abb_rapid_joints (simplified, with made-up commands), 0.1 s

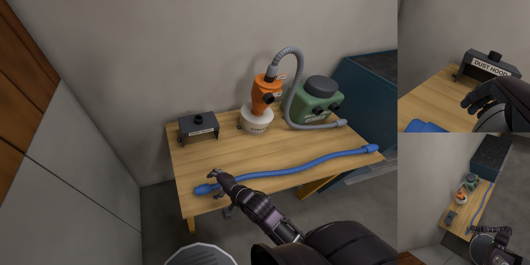R joints -28 30 -10 127 15 -34 34, 347 -134 77, 26 39 -88, 96 -2 28, 62, tips 13 2 105, 18 77 105, 4 77 105, -11 77 102, -22 76 91. Torso joints 680. Base. Head -15 50. Camera 124 -22 677, 62 -17 -76, -26 -97 0
MoveAbsJ [-28.2,30.3,-9.9,127.4,14.6,-34.5,34.3], v10, fine, tool0;
g_MoveTo 62.4;
Set_thumb [12.8,1.6,104.9];
Set_index [17.5,76.7,105.3];
Set_middle [3.7,76.5,105.3];
Set_ring [-10.8,77.4,101.7];
Set_little [-22.3,76.2,91.2];
Set_torso [680.2];
Set_base [0.0,0.0,0.0];
Set_head [-15.1,49.9];

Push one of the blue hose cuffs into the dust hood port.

MoveAbsJ [-27.8,30.4,-10.0,127.0,14.8,-34.4,34.2], v20, fine, tool0;
g_MoveTo 62.2;
Set_thumb [12.6,1.8,104.9];
Set_index [17.4,76.8,105.4];
Set_middle [3.8,76.8,105.3];
Set_ring [-10.6,77.4,101.7];
Set_little [-22.9,78.6,90.2];
Set_base [0.0,-0.1,0.0];
